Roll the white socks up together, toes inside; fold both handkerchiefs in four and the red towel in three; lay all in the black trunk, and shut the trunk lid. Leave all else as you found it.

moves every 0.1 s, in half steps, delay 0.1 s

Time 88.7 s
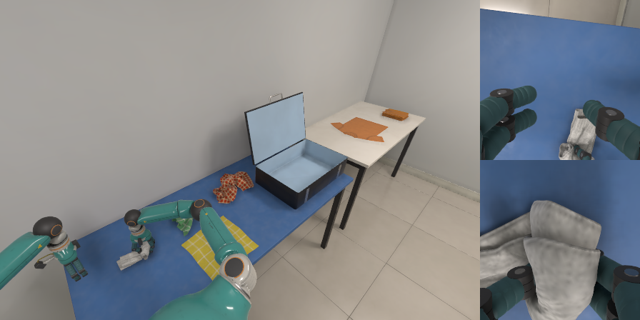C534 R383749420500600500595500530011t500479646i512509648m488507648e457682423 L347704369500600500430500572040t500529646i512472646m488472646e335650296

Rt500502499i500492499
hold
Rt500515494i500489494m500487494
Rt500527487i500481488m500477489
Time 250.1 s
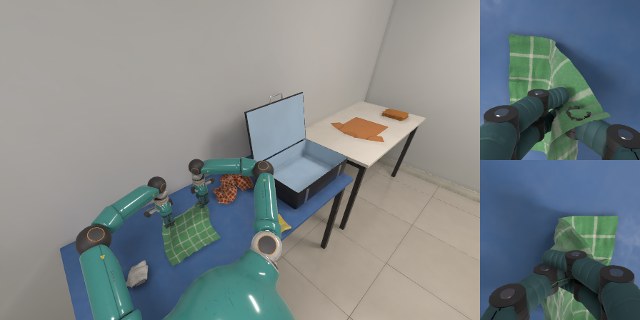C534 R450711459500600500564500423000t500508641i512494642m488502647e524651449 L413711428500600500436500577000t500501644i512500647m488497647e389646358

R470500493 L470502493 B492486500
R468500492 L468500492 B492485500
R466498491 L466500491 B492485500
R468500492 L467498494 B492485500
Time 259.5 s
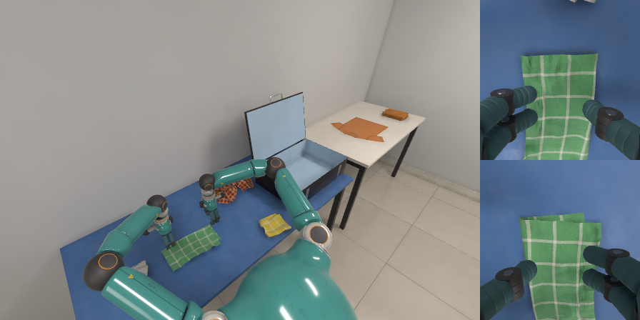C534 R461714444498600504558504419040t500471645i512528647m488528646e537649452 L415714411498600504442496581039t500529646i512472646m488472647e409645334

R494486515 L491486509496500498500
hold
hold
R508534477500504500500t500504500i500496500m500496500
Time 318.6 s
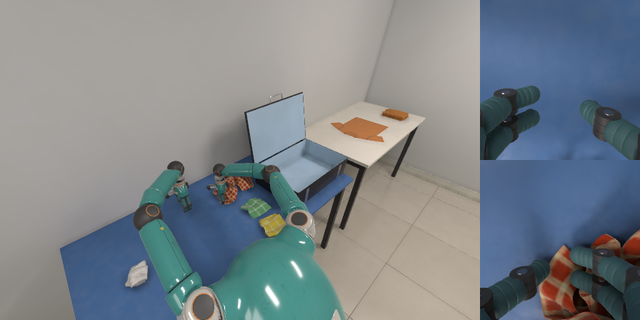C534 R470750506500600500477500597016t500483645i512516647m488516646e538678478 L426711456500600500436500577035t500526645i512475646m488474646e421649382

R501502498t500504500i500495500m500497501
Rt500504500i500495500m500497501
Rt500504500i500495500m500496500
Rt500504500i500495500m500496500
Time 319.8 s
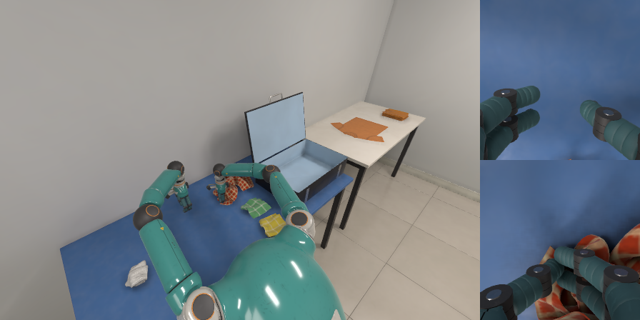C534 R470749506500600500477500597000t500495647i512503648m488504647e538678478 L426711456500600500436500577035t500526645i512475646m488474646e421649382

Rt500533476i500472482m500475485
Rt500530478i500473483m500477486
hold
Rt500520484i500483489m500484490
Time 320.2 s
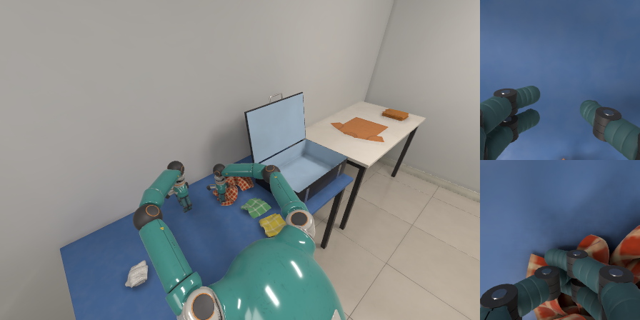C534 R470750506500600500477500597000t500507640i512493642m488496643e538678478 L426711456500600500436500577035t500526645i512475646m488474646e421649382

Rt500518486i500486491
R500494500t500518486m500485491
R501480498t500516488
R501468498t500513491i500488492m500487492
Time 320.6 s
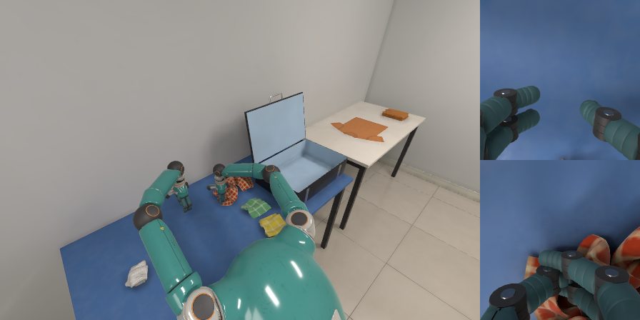C534 R470750506500600500477500597000t500511638i512491641m488494642e538678478 L426711456500600500436500577035t500526645i512475646m488474646e421649382

R501464494t500501498i500502499m500501499
R503466490t500478507i500518503m500520504
R502466488t500464507i500532504m500525504
R502472488t500468508i500530505
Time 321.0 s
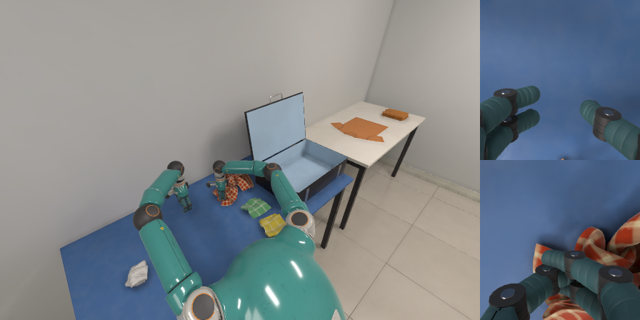C534 R471743504500600500477500597000t500509638i512494641m488497642e539674478 L426711456500600500436500577035t500526645i512475646m488474646e421649382

R502486492t500472508m500524505
R501496498t500482504i500516504m500518504
Rt500493499i500506501m500509501
Rt500496499i500503500
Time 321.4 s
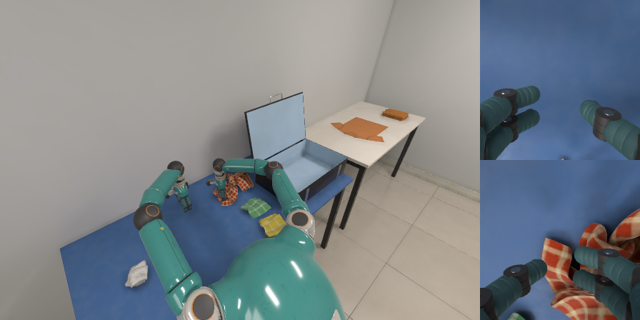C534 R471739503500600500477500597026t500478646i512522646m488521646e541672478 L426711456500600500436500577035t500526645i512475646m488474646e421649382

hold
hold
R512518499504504502500e517494502
R522534500510506503500e531496505
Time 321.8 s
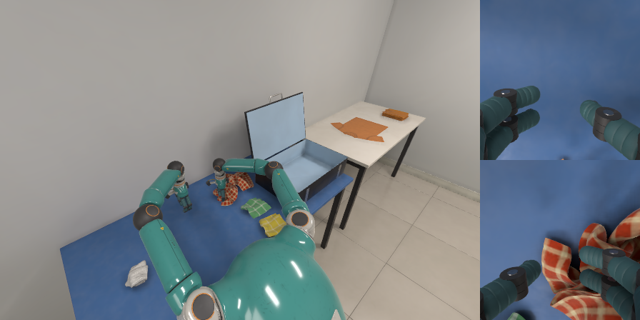C534 R471739503500600500478500597034t500474645i512525646m488525646e540672478 L426711456500600500436500577035t500526645i512475646m488474646e421649382

R524538501510506503500e533506506
R518536500506506501500
R511534501504504500500
R504530500
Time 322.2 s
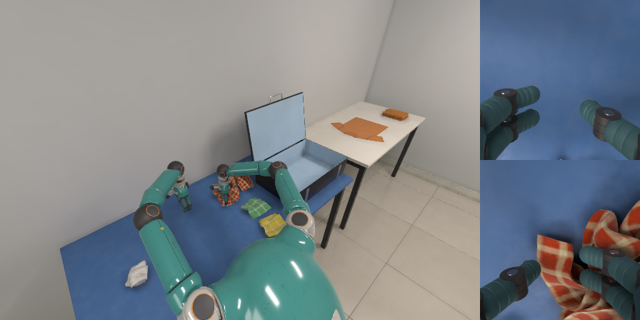C534 R475747503499600506482494598034t500474645i512525646m488525646e546673479 L426711456500600500436500577035t500526645i512475646m488474646e421649382

R502518501
hold
hold
Rt500503500i500496500m500496500
R500506500t500504500
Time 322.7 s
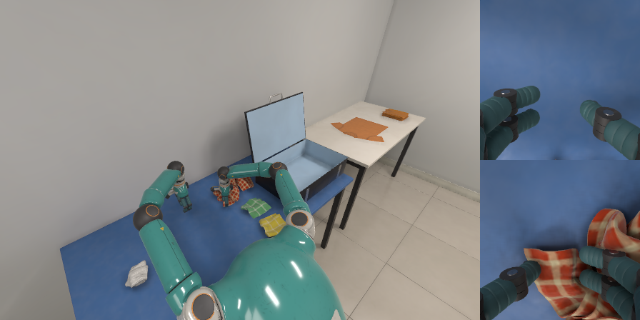C534 R476750503499600507482493598033t500475645i512524646m488524646e546675479 L426711456500600500436500577035t500526645i512475646m488474646e421649382

Ri500496500m500496500
Rt500504500i500496500m500495500
Rt500504500i500496500
Ri500496500m500495500
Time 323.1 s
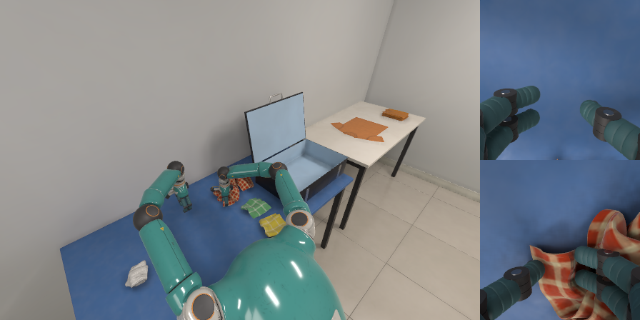C534 R476750503499600507482493598024t500479645i512520646m488520646e546675479 L426711456500600500436500577035t500526645i512475646m488474646e421649382

Rt500504500i500496500m500495500
Ri500496500m500495500
Rt500504500i500496500m500495500
Ri500495500m500495500
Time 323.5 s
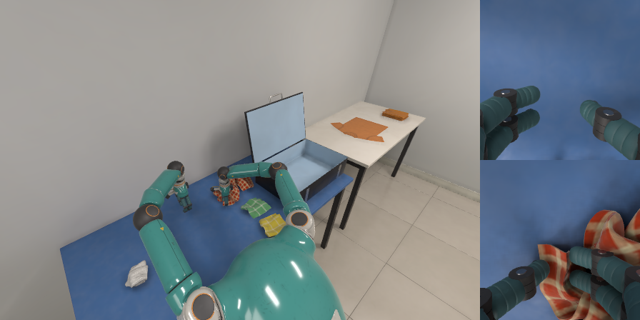C534 R476750503499600507482493598016t500483645i512515646m488515647e546675479 L426711456500600500436500577035t500526645i512475646m488474646e421649382

Rt500503501i500495500m500495500
Rt500503501i500495500m500495500
Rt500504500i500495500m500495500
Rt500505500i500495500m500495500
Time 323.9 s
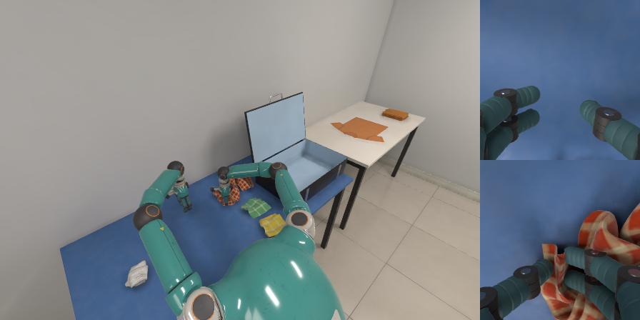C534 R476750503499600507482493598007t500486646i512510647m488510647e546675479 L426711456500600500436500577035t500526645i512475646m488474646e421649382

Rt500505500i500495500m500495500
Rt500506500i500494500m500494500
Rt500506500i500494500m500494500
Rt500505499i500494499m500498499
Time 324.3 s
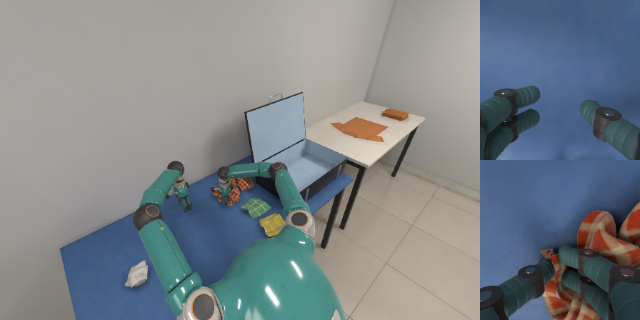C534 R476749503498600507482493598001t500489647i512506648m488507648e546675479 L426711456500600500436500577035t500526645i512475646m488474646e421649382

Rt500516492i500488494m500487494
Rt500528484i500479488m500477488
Rt500536476i500472483m500470483
hold
R503510499t500533477i500474484
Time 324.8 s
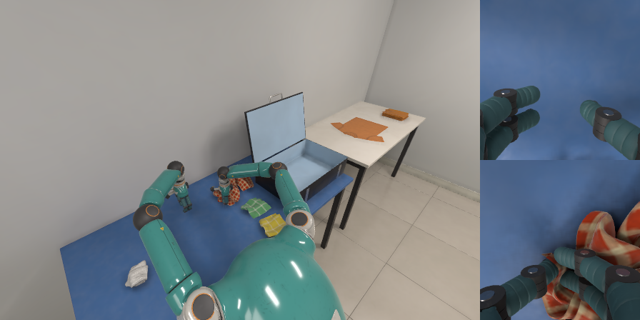C534 R475749503498600507482493598000t500492646i512502647m488506647e546675479 L426711456500600500436500577035t500526645i512475646m488474646e421649382

hold
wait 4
R501496498
R499482497
R496470495
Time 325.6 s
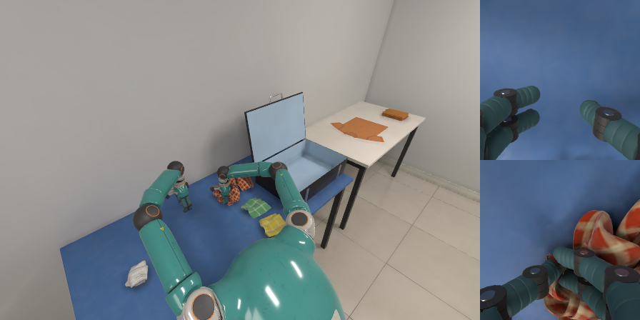C534 R476748503499600507482493598000t500493645i512502646m488505647e546674479 L426711456500600500436500577035t500526645i512475646m488474646e421649382

R494464495
R496464495
R496464498
R495464497
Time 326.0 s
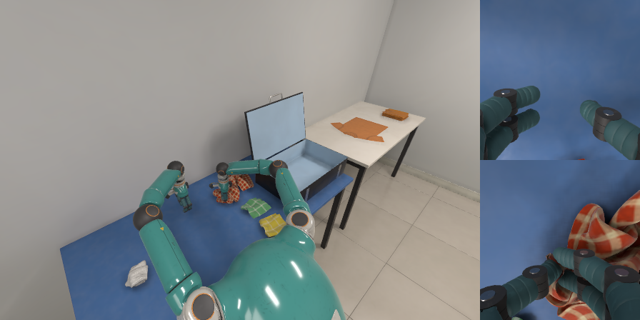C534 R474740502499600507482493598000t500493645i512502646m488505647e546671479 L426711456500600500436500577035t500526645i512475646m488474646e421649382

R496468495
R497480496
hold
hold
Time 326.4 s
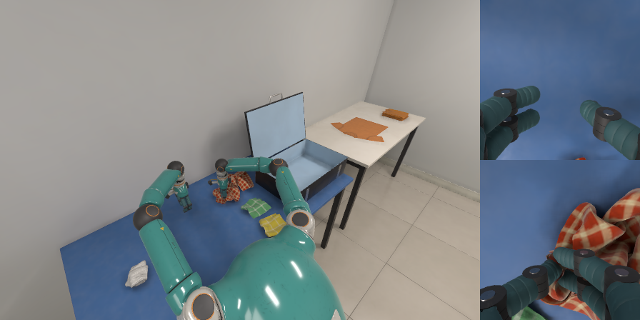C534 R474735501499600507482493598000t500493645i512502646m488505647e546669478 L426711456500600500436500577035t500526645i512475646m488474646e421649382

hold
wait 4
R488468496499526502500 L482496486506500492500
R475432492497550501500 L466494471513500484500
R467416485497560501500 L455492461517500480500
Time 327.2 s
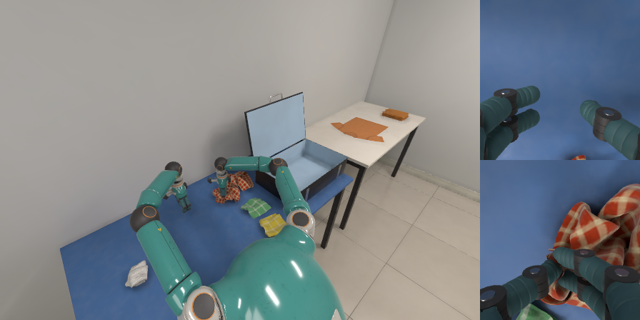C534 R472731501499600506495494600000t500493645i512502646m488505647e545668478 L424711455504600503436500576035t500526645i512475646m488474646e419649380

R467418485497560501500e465458482 L457492462517500480500
R470418489496562503500 L459490465517500480500
R472418490496562503500t500531479 L461492466516500479500
R471420487497560501500 L458494464516500479500
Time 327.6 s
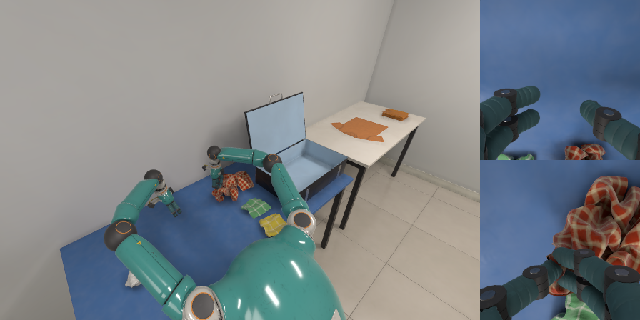C534 R466713498500600504539497592000t500493645i512502646m488504647e537659475 L415709447519597516435500576035t500526645i512475646m488474646e405649365

R469420486497560501500 L458492464516500481500
R469420486498560504500 L459492467516500481500
R472418485498560504500 L460494468516500481500
R472420481498558508500 L466494471515500481500
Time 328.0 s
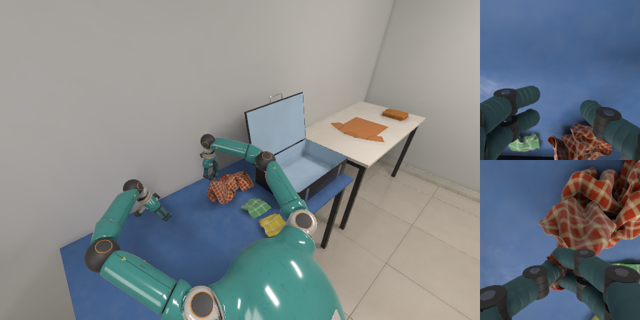C534 R459696495500600501575499566000t500493645i512502646m488504647e529653469 L407707440532591528435500576035t500526645i512475646m488474646e397653351

R472420476500558513500 L471494474515500481500
R472420472501556519500 L477498479515500481500
R472420467504556522500 L480498483516500481500
R473420466505556525500 L481498485515500483500
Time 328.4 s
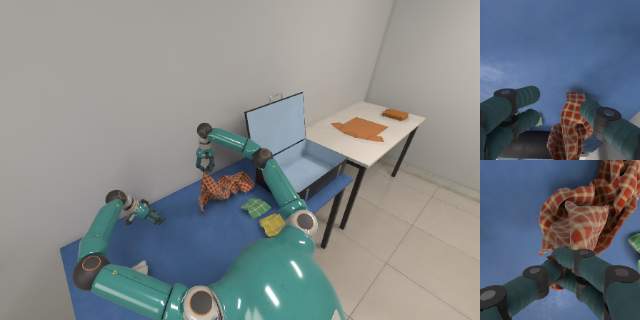C534 R452676489487599504596511524000t500493645i512502646m488504647e525643463 L401706435546580539435500576035t500526645i512475646m488474646e391660339

R473420466504554527500 L481498485514500482500
R471420465504554527500e513454475 L482498486514500482500
R472420463505556525500 L482500486514500482500
R472420463505556525500 L483498485515502483500
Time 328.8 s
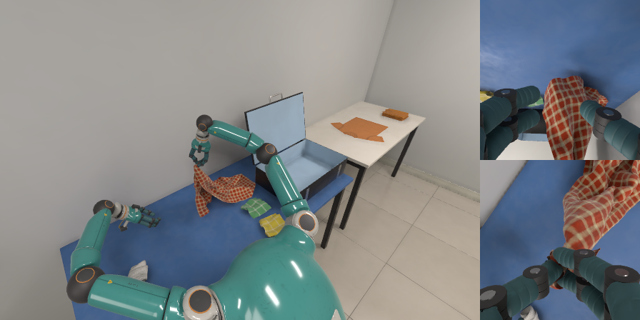C534 R445658481473595516594530485000t500493645i512502646m488504647e528633458 L397705432555569547435500576035t500526645i512475646m488474646e389665334

R472422463504554527500 L483498485515500483500
R470422462506556528500 L482500486514500482500
R470420462507556526500 L482500486514500482500e498516487
R469420464505554525500 L481498485514500482500
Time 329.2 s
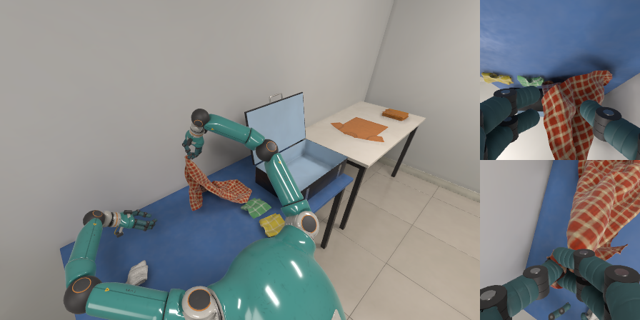C534 R439641474465588533573548451000t500494645i512502646m488504647e525625449 L394704429564556553436500577035t500526645i512475646m488474646e388669330

R473426466503550524500 L482498486515500485500
R484454478502534517500 L491500491510500489500
R495484493
hold
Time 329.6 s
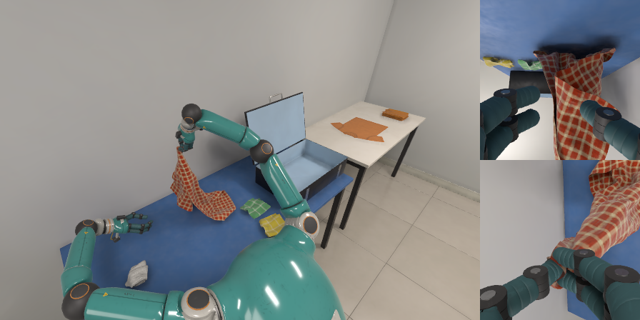C534 R435631469464583543553556436000t500494645i512502646m488504647e520620440 L391704427568546557435500576035t500526645i512475646m488474646e387672328

hold
L500502500
hold
R498500499
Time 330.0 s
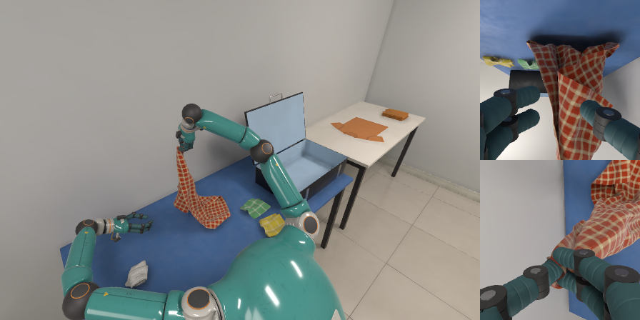C534 R435631469464583543553556437000t500494645i512502646m488504647e520620440 L391704427568547557435500576035t500526645i512475646m488474646e387672328

R498500499 L500502500
hold
hold
hold
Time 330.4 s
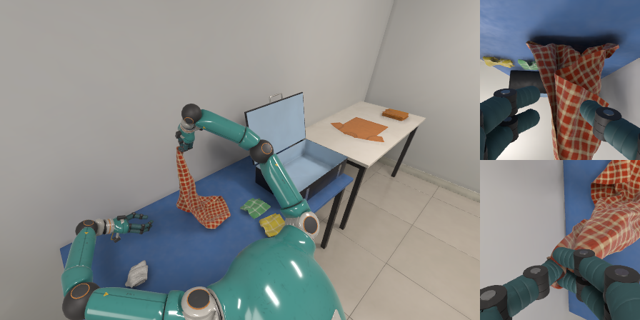C534 R435631469464583543553556437000t500494645i512502646m488504647e520620440 L391704427568547557435500576035t500526645i512475646m488474646e387672328

hold
hold
hold
hold
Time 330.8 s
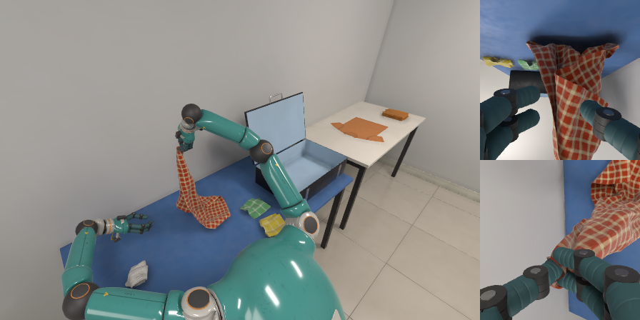C534 R435631469464583543553556437000t500494645i512502646m488504647e520620440 L391704427568547557435500576035t500526645i512475646m488474646e387672328

hold
hold
hold
hold
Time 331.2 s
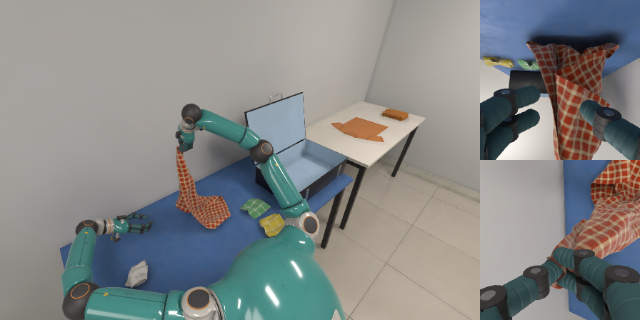C534 R435631469464583543553556437000t500494645i512502646m488504647e520620440 L391704427568547557435500576035t500526645i512475646m488474646e387672328

hold
hold
hold
hold
hold
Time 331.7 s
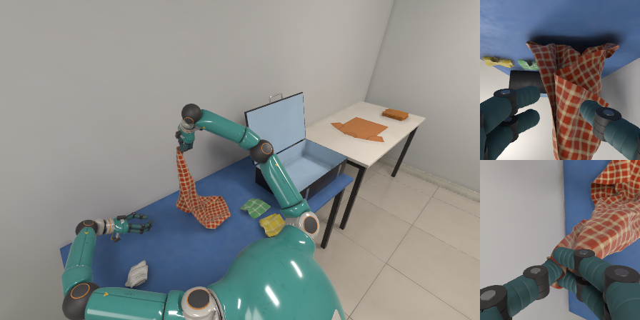C534 R435631469464583543553556437000t500494645i512502646m488504647e520620440 L391704427568547557435500576035t500526645i512475646m488474646e387672328

hold
hold
hold
R508498477 L504496505498508504500t500503500i500498500m500498500
R512498455502500501500 L506494510496514507500t500505500i500495500m500496500
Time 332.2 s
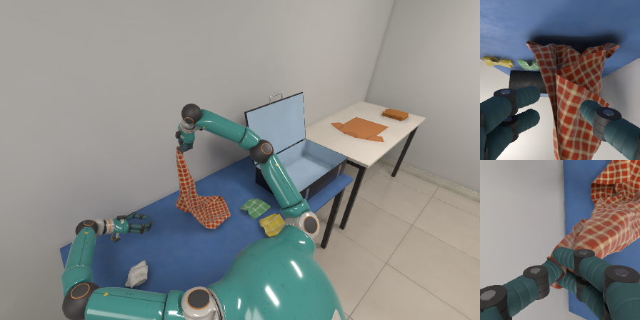C534 R435631469464583543553556437000t500494645i512502646m488504647e520620440 L391704427568547557436500577035t500527645i512475646m488474646e387672328

R518498444504500502500e524490506 L507490513495516509500i500496500
R517498446504500502500e520494506 L505492512494516511500
R515498445e514496503 L504492513494516511500
R515496445501500503500e510498503 L504492513495516509500
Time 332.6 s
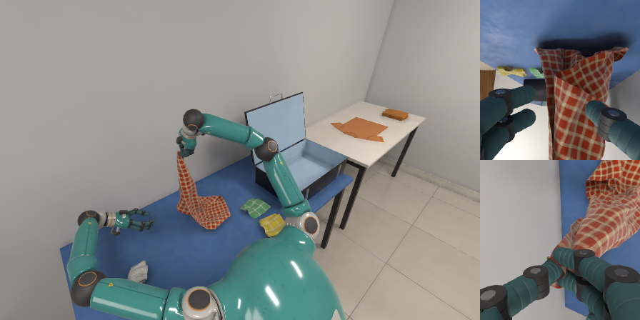C534 R438630457463581545553558438000t500494645i512502646m488504647e525618441 L393703429571554546446499584043t500531645i512470646m488471646e388671336

R517498446503500504500e511494501 L507492513495516509500
R516498447 L507492513495516509500
R517496446502500501500 L507490513495516509500
R515498445502502501500 L507492513495516509500
